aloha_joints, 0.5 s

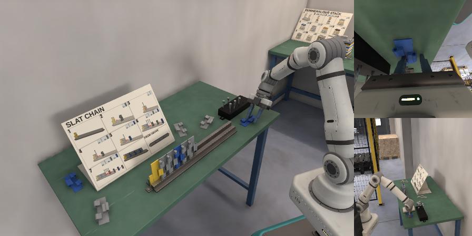R joints 93 30 104 31 67 43, 140 -469 20, 49 24 -84, -44 90 0, 36. Torso joints 382. Base. Camera 766 409 782, -20 -79 -58, -96 29 -6
[1.626, 0.524, 1.823, 0.544, 1.161, 0.743, 0.32, 0.382, 0.000, 0.000, 0.000]

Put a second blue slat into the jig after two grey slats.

[1.622, 0.521, 1.822, 0.536, 1.160, 0.752, 0.00, 0.382, 0.000, 0.000, 0.001]
